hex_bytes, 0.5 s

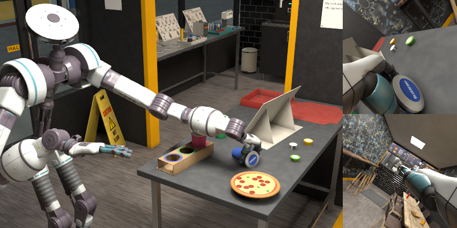R -240 778 1372, 55 79 -27, 71 -62 -34, 35, tips 72 128 92, 37 177 119, 6 189 126. L 381 1011 1925, -7 96 28, -83 10 -55, 73, tips 21 -6 155, 30 -100 155, 6 -99 154. Base. Camera 1878, -1 37 93, 100 2 0

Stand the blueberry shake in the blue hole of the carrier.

800800800800800800B428008008008008008008008008007F87F37F180080080083E8037ED7F17F78227F38008187F7800800800
